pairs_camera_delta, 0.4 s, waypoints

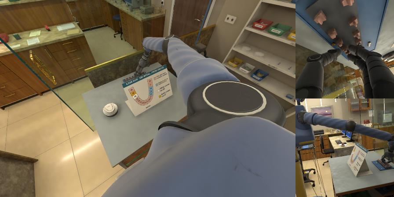R -125 -267 1218, -49 73 47, 9 58 -81, 17, tips 0 -21 177, 15 19 178, -15 19 178. Base. Head -45 52. Camera 1727, 0 -61 -79

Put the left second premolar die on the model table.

position x=+0 y=+0 z=+0 grip=-11 thumb thumb_x=+0 thumb_y=+5 thumb_z=-1 index index_x=+0 index_y=-4 index_z=-1 middle middle_x=+0 middle_y=-6 middle_z=+0 | base forward=+0 left=+0 turn_left=+0.0
